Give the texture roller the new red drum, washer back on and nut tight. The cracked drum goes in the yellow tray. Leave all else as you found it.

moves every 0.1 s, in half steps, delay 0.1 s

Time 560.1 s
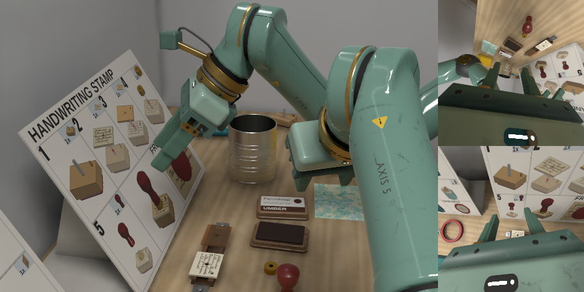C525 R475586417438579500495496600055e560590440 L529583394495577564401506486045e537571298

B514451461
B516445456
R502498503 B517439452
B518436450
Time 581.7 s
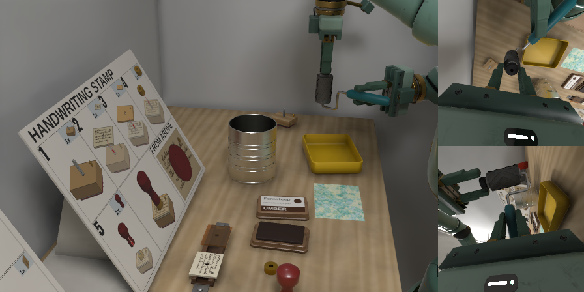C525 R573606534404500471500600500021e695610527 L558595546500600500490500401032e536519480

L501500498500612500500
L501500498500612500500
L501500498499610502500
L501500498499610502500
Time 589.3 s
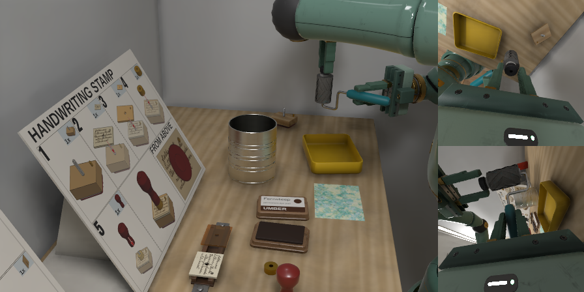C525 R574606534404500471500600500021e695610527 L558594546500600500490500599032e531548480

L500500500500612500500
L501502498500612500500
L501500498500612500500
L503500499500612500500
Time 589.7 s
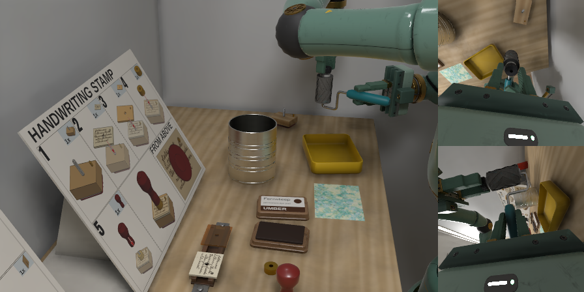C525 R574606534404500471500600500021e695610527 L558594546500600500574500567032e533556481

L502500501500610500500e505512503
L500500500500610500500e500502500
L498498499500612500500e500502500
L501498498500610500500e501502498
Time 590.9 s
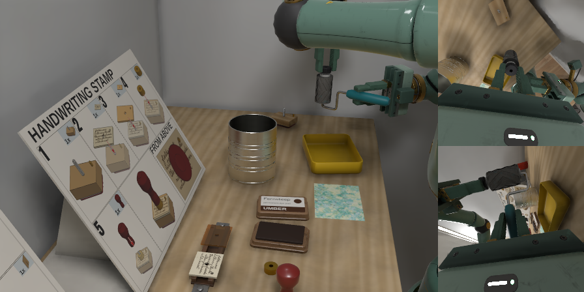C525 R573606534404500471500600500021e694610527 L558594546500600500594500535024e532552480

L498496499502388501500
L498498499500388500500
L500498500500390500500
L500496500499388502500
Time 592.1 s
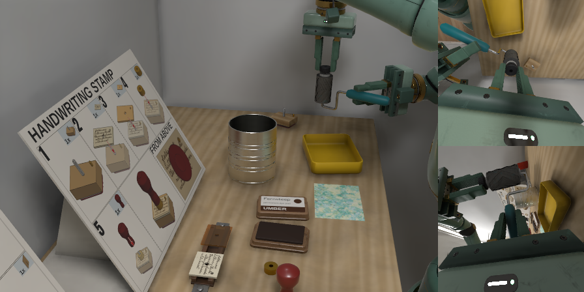C525 R573606534404500471500600500021e694610528 L558594546500600501404499527024e533526480

L500496500500388500500
L500496500501388498500
L500496500501388498500e513476502
L500496500501390498500e506488499
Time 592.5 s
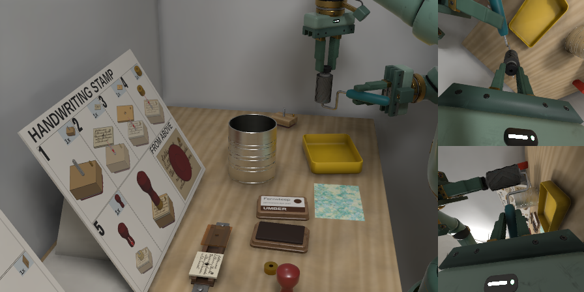C525 R573606534404500471500600500021e694610527 L558594546500600500416500446024e537519480

L500496500501388498500e503494499
L500496500501388498500e497502498
L500496500500388500500e500500500
L500496500500390500500
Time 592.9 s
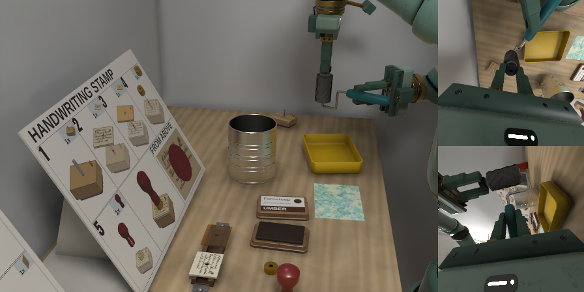C525 R573606534404500471500600500021e694611527 L558594546500600500484500401024e538517481

L500496500503398499500
L500496500503434499500
hold
hold
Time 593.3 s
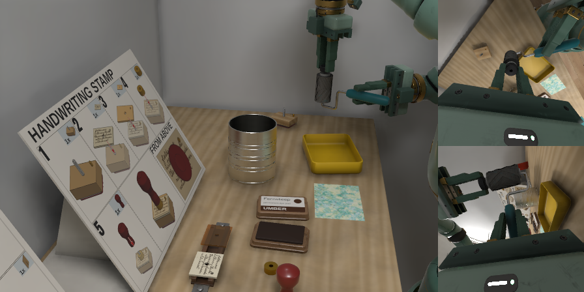C525 R573606534404500471500600500021e694610527 L558594546500600500542500409024e541513481

hold
L502496501500546500515
L500498500499592502508
L501500498499610502500
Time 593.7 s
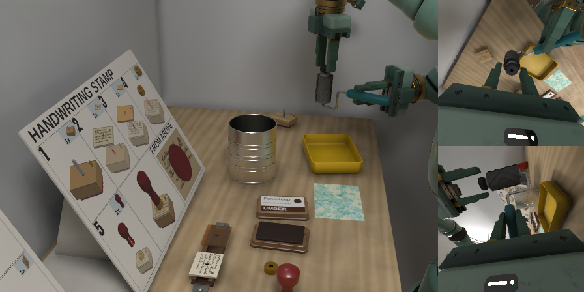C525 R574606534404500471500600500021e694610527 L558594546500600500521500402039e540514481

L501500498500610500500
L501500498498610499500
L501500498497608501500
L501500498500610500500
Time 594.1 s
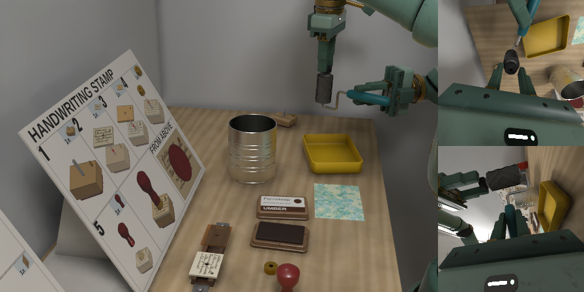C525 R574606534404500471500600500021e695610527 L558594546500600500452500413032e534523480

L500500500500610500500
L500502500500608500500
L503502499499608502500
L503500499499608502500
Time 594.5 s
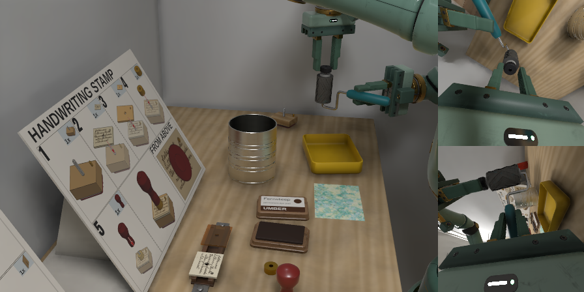C525 R574606534404500471500600500021e695610527 L558594546500600500401500486032e531531479

L501500498500608500500
L501500498500610500500
L501500498500610500500
L501500498500610500500
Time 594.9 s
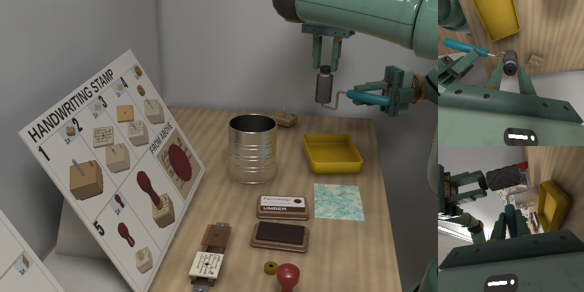C525 R573606534404500471500600500021e695610527 L558594546500600500422500562032e530540479

L501500498499610502500
L500500500499608502500
L502500501500608500500
L503500499500610500500
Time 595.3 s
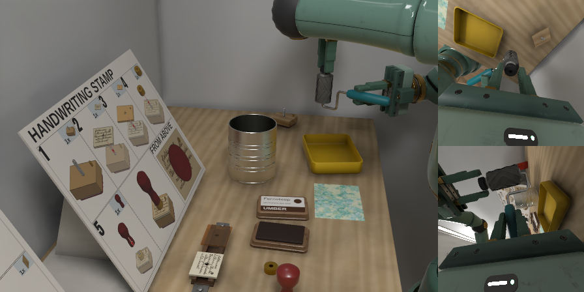C525 R574606534404500471500600500021e695610527 L558594546500600500492500600032e531547480

L501500498500608500500
L501500498500608500500
L501500498500610500500e511540505
L501500498500610500500
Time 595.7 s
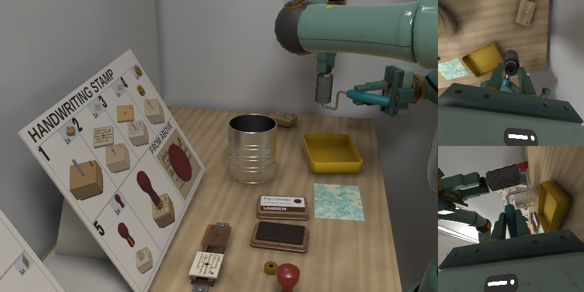C525 R574606534404500471500600500021e695610527 L558594546500600500559500580032e532554481

L500500500500594500468e508516503
L500498500500518500500
L500500500501436503500
L500500500502396501500
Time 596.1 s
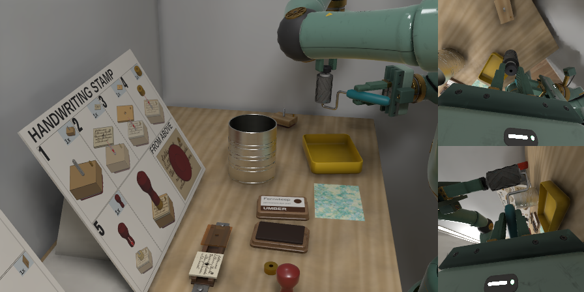C525 R574606534404500471500600500021e695610527 L558594546500600500593500538025e534558481

L500498500500390500500
L500498500500390500500
L500498500502390501500
L500498500500392500500e496468499
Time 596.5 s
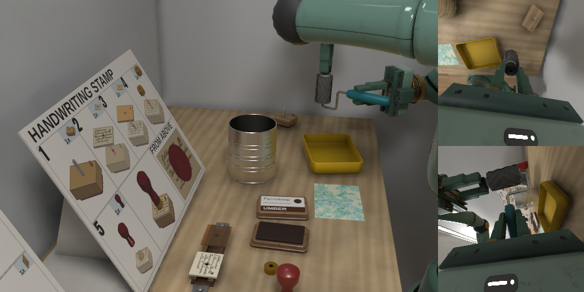C525 R573606534404500471500600500021e695610527 L558594546500600500528500596025e531549480

L498498499500390500500
L500498500499390502500
L500496500499392502500
L500496500500390500500
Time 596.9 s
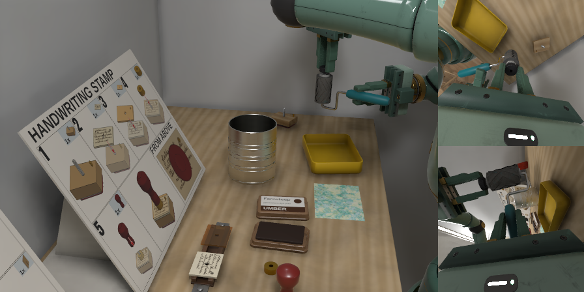C525 R573606534404500471500600499021e694610527 L558594546500600500449500586025e530542480

L498498499500390500500
L498498499500392500500
L500496500500392500500
L500496500500392500500
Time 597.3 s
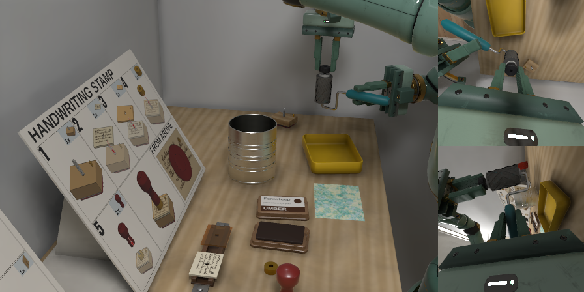C525 R573606534404500471500600500021e694610528 L558594546500600501403500522025e531533479

L500496500500390500500
L500496500500390500500
L500494500501390498500
L500494500501392498500
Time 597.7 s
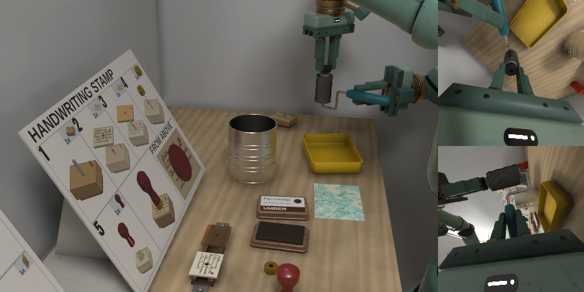C525 R573606534404500471500600500021e694610527 L558594546500600500412500452025e534524480

L500492500500392500500
L500492500500390500500e519468503
L499492502502392501500e513478502
L502492501502392501500
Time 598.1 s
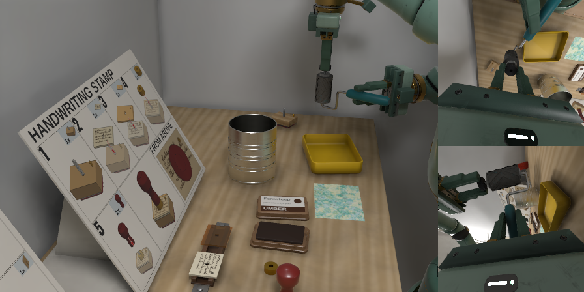C525 R573606534404500471500600500021e694611527 L558593546500600500475500403025e538517480

L503494499501400498500
L501496498501436498500
hold
hold
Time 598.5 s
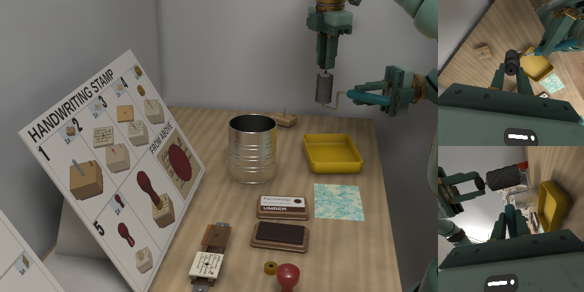C525 R574606534404500471500600500021e695610527 L558592546500600500542500409025e541512481

hold
L491490496500510500500
L476484493500522500500
L453490491500532500500
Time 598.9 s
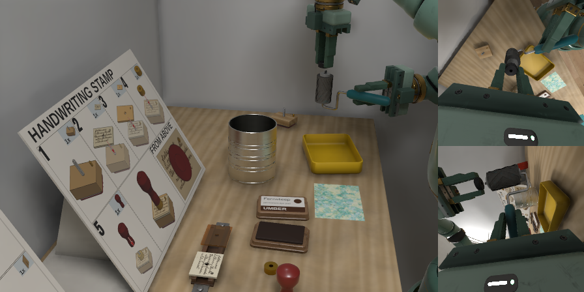C525 R574606534404500471500600500021e695610527 L557592546500600500540500408025e541511480

L435502486500536500500
L429510484499536502500
L432514486499536502500
L441522487499538502500
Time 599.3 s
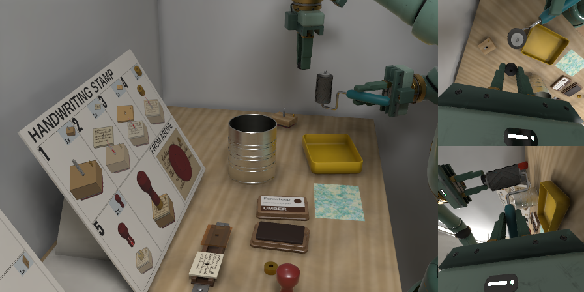C525 R573606534404500471500600500021e695610527 L543592543500600500512500401025e533516475

L450534488500538500500
L461544491500538500500
L468552493499538502500
L476560493499538502500
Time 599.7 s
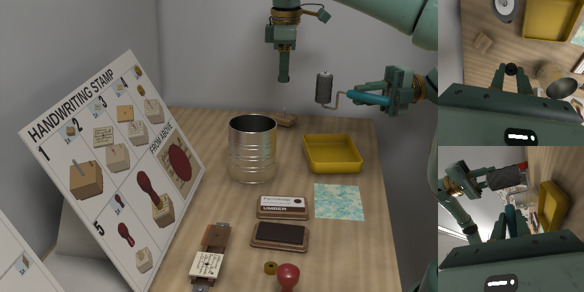C525 R573606534404500471500600500021e695610527 L533600541501600500483500402025e527524472

L482564495500536500500
L485568497502536501500
L488572497502538501500
L488574497500538500500
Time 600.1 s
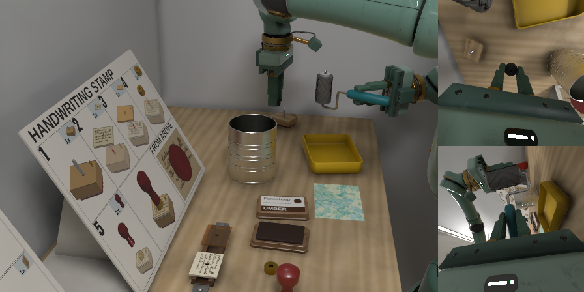C525 R573606534404500471500600500021e695610527 L529614541500600500456500410025e524536472

L488572497500536500500
L492564497502534501500e504542505
L494554498501528503500
L497540498501522503500
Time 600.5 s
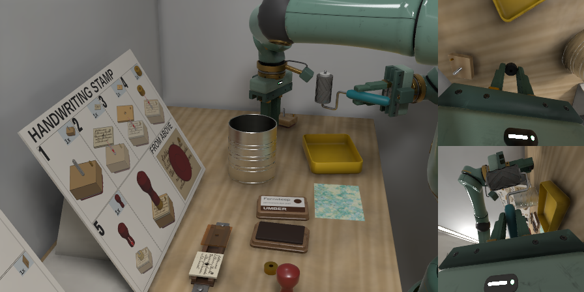C525 R573606534404500471500600500021e695610527 L526629540500600500434500425025e524548472

L498530499500516500500
L498522499500512500500
L501518498500508500500
hold
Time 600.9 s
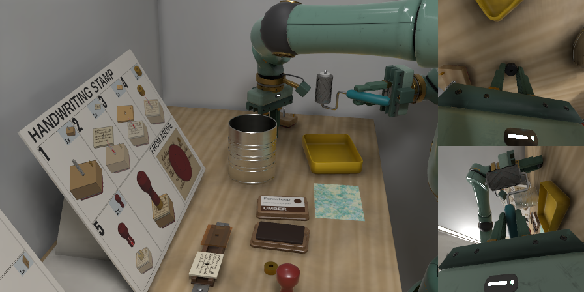C525 R573606534404500471500600500021e695610527 L526636540500600500426500433025e525553473

hold
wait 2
L502500501500500500514
L502500501500500500510
hold
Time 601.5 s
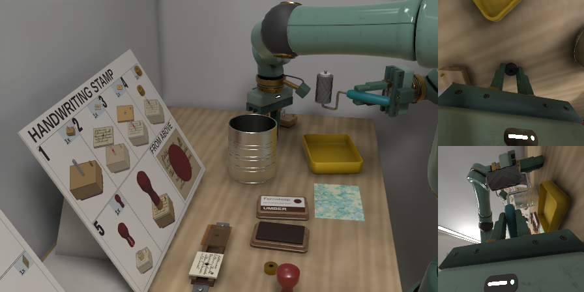C525 R574606534404500471500600500021e695610527 L526636540500600500425500434036e526554473

L501498498
L501494498500502500500
L500480500500510500500
L500460500500520500500
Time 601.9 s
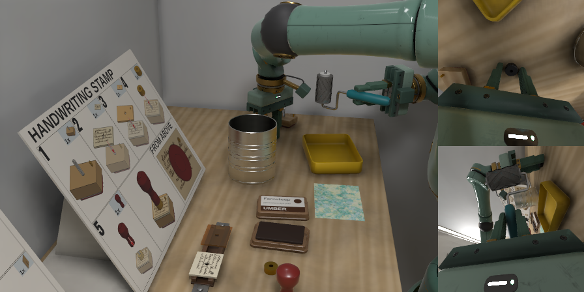C525 R574606534404500471500600500021e695610527 L526636540500600500425500434035e525554473

L503444499500528500500
L507434500500532500500
L511430502500534500500
L512430501500536500510
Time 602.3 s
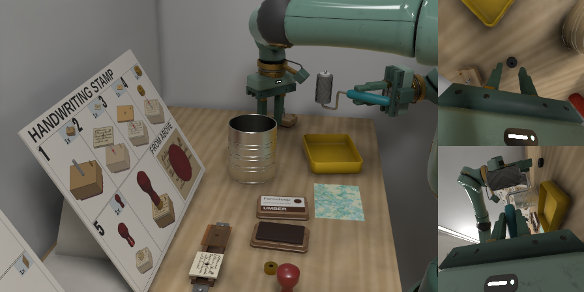C525 R573606534404500471500600500021e695610527 L526627540500600500415500447035e523548471

L513432502498536499500
L513430502498536499500
L515432503498536499500
L516434501500534500500
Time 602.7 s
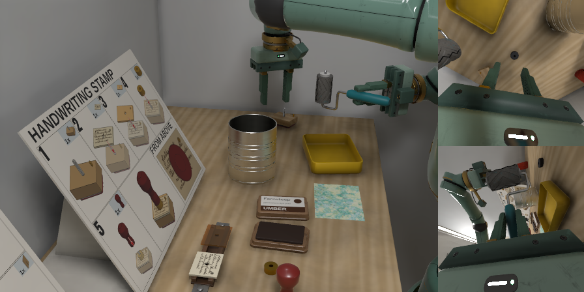C525 R573606534404500471500600500021e695610527 L529610541500600500403500475045e522540470

L521440504500534500500
L526446505500536500500
L532456507498536499500
L539462507498536499500
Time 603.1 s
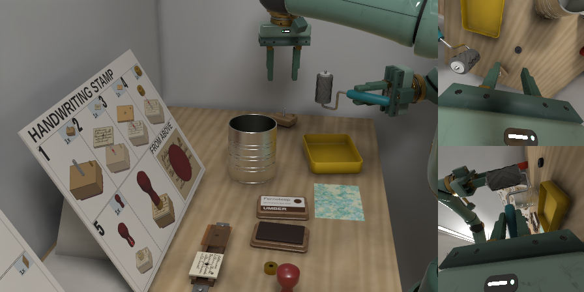C525 R573606534404500471500600500021e695610527 L533598541500600501400500498045e523534470

L548472508500534500500
L555482510500534500500
L562490512500534500500
L563496513500534500500
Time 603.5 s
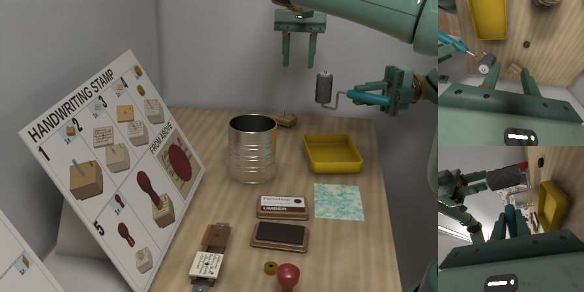C525 R573606534404500471500600500021e695610527 L543591543500600500404500528045e526532473

L559500513500530500500
L548500510500524500500
L534500506500518500500
L522500503500512500500
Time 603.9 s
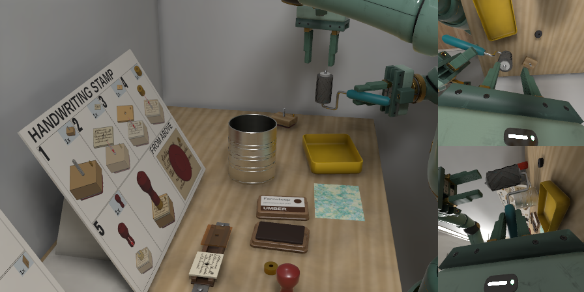C525 R574606534404500471500600500021e695610527 L555590546500600500412500548045e530532478

L512500501
hold
hold
hold
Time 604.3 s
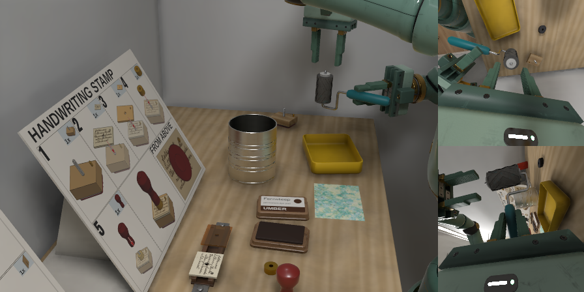C525 R574606534404500471500600500021e695610527 L558590546500600500415500553045e531532479

hold
L498516499
L498532496
L499532497
L500520500
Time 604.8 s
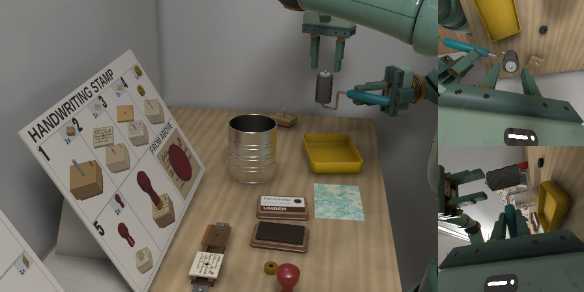C525 R573606534404500471500600500021e695610527 L558595546500600500415500553045e531535479

L501510498
hold
hold
L500500500500500500460
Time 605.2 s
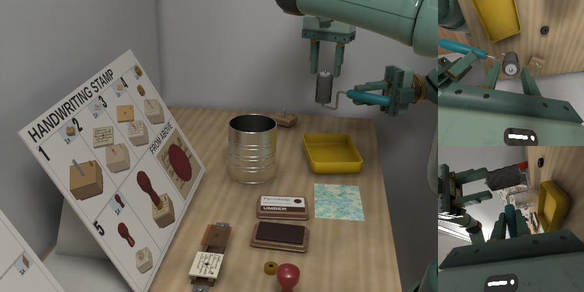C525 R574606534404500471500600500021e695610527 L558597546500600500415500553045e530536479

L500500500500500500460
L500500500500500500470
hold
L501496498
L501488498
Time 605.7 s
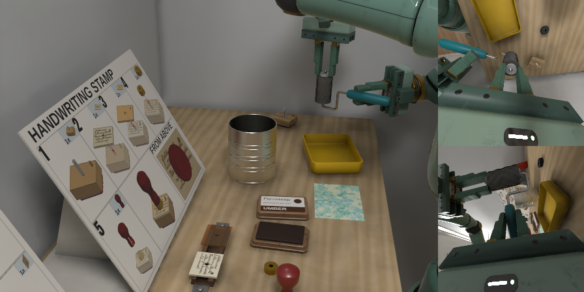C525 R573606534404500471500600500021e695610527 L558597546500600500415500553023e530537479

L500478500
L500476500
L501480498
hold
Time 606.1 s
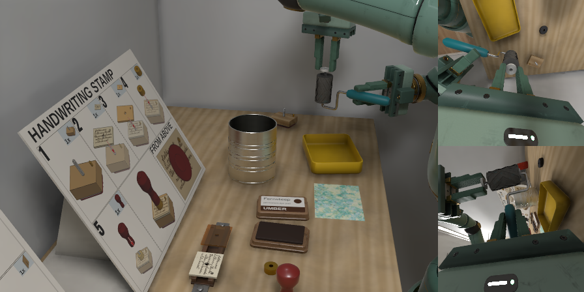C525 R573606534404500471500600500021e695610527 L558594546500600500415500553023e531534479

L500496500
hold
hold
L484496499500510500500
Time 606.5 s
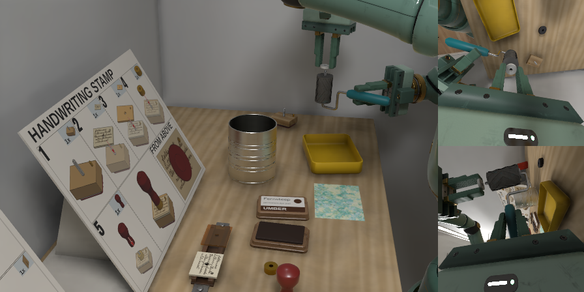C525 R574606534404500471500600500021e695610527 L558592546500600500415500553023e531533479

L462492499500522500500
L439496498500530500500
L425504498500534500500
L419508499500538500500
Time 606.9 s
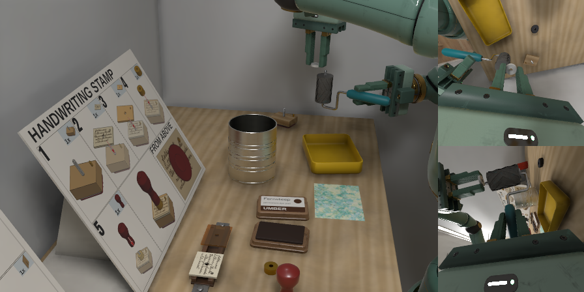C525 R574606534404500471500600500021e695610527 L552591546500600500421500562023e528535477

L421510500499538502500
L426516499501538503500
L433524499502538501500
L441534499500536500500
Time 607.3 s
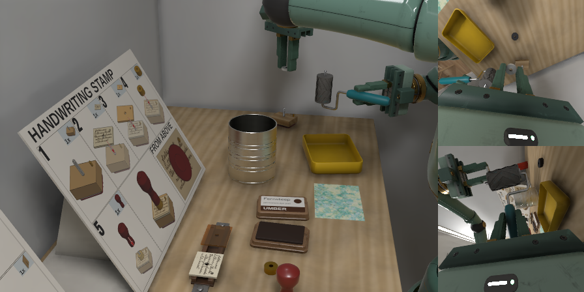C525 R574606534404500471500600500021e695610527 L534594546500600500444500583023e526542475

L447544501500536500500
L457552500501538503500
L464560500501538503500
L468568501502538501500
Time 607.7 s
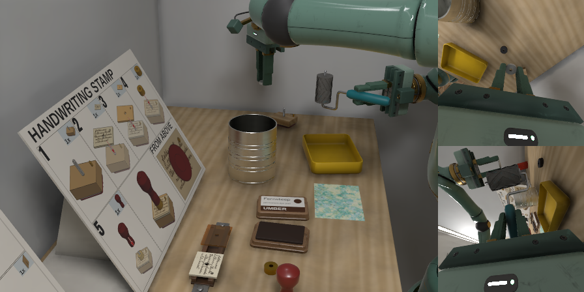C525 R573606534404500471500600500021e695610527 L522603546501600499470501595023e526550474

L473574501502538501500
L476578501502536501500
L480578501502536501500
L483572501502534501500
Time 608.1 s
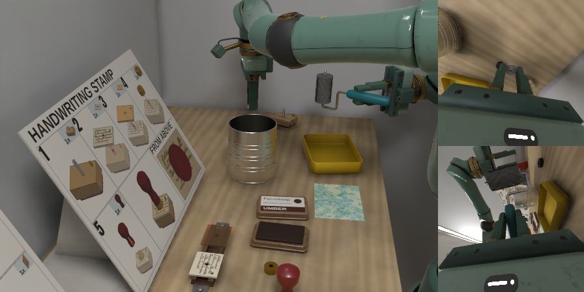C525 R573606534404500471500600500021e695610527 L516617546501600500494500600023e529560476

L484562502502530501500
L489548502502524501500
L496536502502518501500
L499526502502512501500
